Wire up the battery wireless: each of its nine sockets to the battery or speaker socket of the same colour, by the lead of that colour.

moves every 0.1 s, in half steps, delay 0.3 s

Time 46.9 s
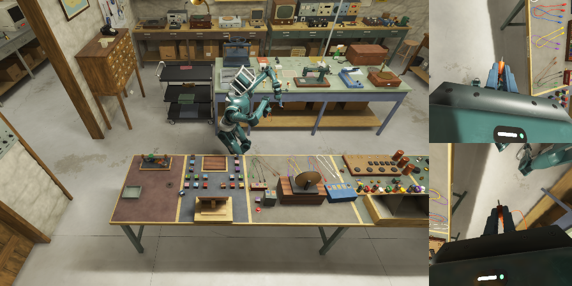C544 R619843690512598513440497580012e575796618 L664835720531590468463481409011e643789812

B542513445
B547515438
B551516432
B554517428
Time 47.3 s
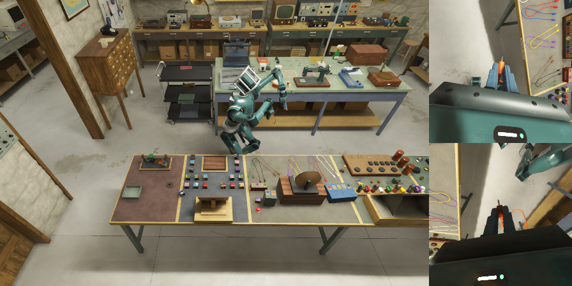C544 R626843681514598511450497586012e574796615 L674835706527590465453480414011e664789800

B557517425
B559517423
B560517421
B560518420
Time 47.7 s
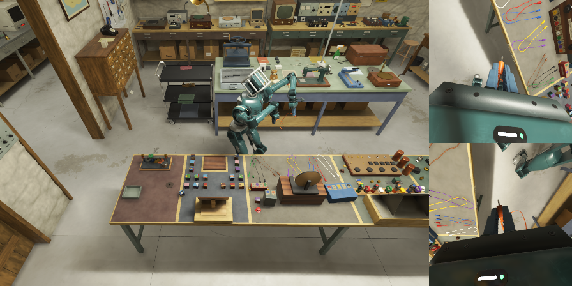C544 R636844664516598508468497595012e572796609 L689835679519590460437480425011e698789773

B558517423
B557517424
B554516429
B550515434
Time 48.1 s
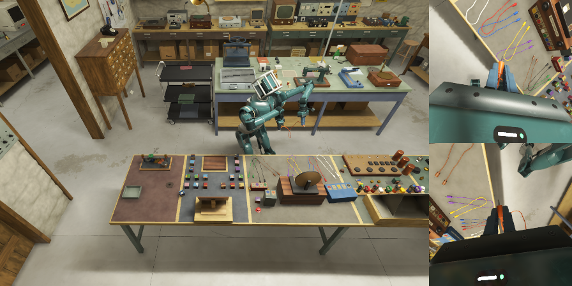C544 R644844641517598504492497600012e568796604 L698836643509590457421480443011e729789733

B545514440
B540513446
B534511454
B527509464
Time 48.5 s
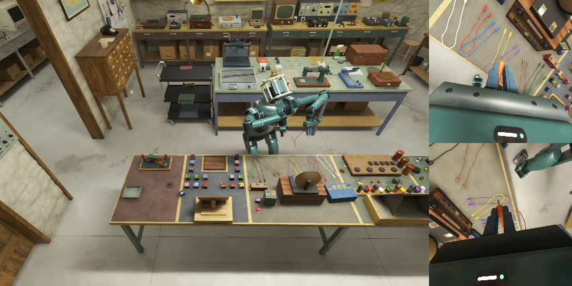C544 R645844620517598500514497599012e564796600 L699836609499590456410480461011e749789690

B520507473
B513505482
hold
B501500498
